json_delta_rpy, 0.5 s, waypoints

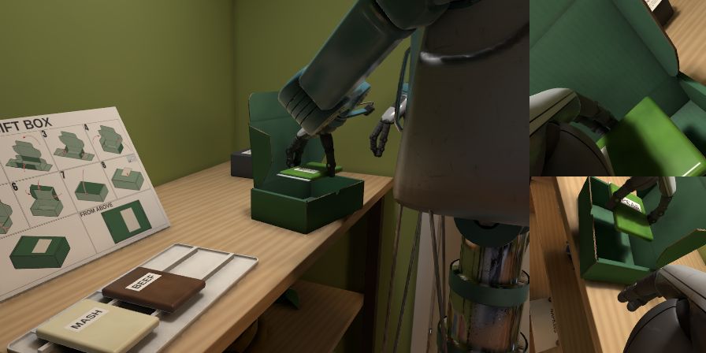R 325 -381 943, -12 -13 -98, 67 72 -17, 96, tips 15 -12 123, 22 107 124, 4 107 125. L 443 -139 914, 0 0 -100, -100 6 0, 90, tips 15 6 124, 21 -99 125, 4 -100 126. Base. Camera -159 844 1181, 59 -77 -24, -80 -61 0

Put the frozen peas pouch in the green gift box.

{"right": {"position": {"x": -0.1, "y": 0.0, "z": 0.0}, "thumb": {"thumb_x": -0.4, "thumb_y": 0.6, "thumb_z": 0.4}, "index": {"index_x": -0.5, "index_y": 0.3, "index_z": -0.1}, "middle": {"middle_x": -0.2, "middle_y": -0.3, "middle_z": 0.8}}, "left": {"position": {"x": 6.1, "y": 4.2, "z": -69.1}, "rotation": {"roll": 0.3, "pitch": -0.4, "yaw": -0.5}, "grip": 0.78, "thumb": {"thumb_x": 0.5, "thumb_y": -24.0, "thumb_z": 1.9}, "index": {"index_x": -0.9, "index_y": 16.8, "index_z": 1.8}, "middle": {"middle_x": 0.0, "middle_y": 7.4, "middle_z": -0.4}}}
